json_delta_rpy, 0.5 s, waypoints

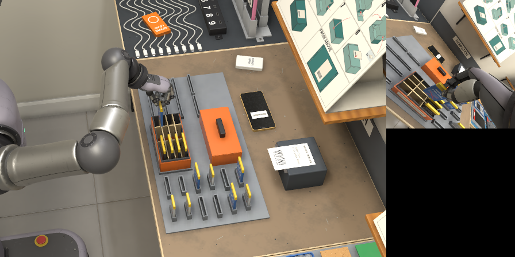R 483 43 202, 5 -1 -100, 100 -1 5, 2, tips 12 32 105, 20 46 105, 6 47 105, -8 34 48. Base. Camera 309 -1100 1433, 15 64 -76, 98 -20 3

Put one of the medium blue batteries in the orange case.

{"arm": {"position": {"x": -2.5, "y": 8.5, "z": -57.9}, "rotation": {"roll": 0.2, "pitch": -0.1, "yaw": 0.0}, "grip": 0.01, "thumb": {"thumb_x": 1.8, "thumb_y": 10.3, "thumb_z": -3.8}, "index": {"index_x": -1.3, "index_y": -5.5, "index_z": -2.1}, "middle": {"middle_x": -0.5, "middle_y": -4.6, "middle_z": -2.0}, "ring": {"ring_x": 0.0, "ring_y": 1.0, "ring_z": -0.9}}, "base": {"forward": -0.1, "left": 0.1, "turn_left": 0.0}}
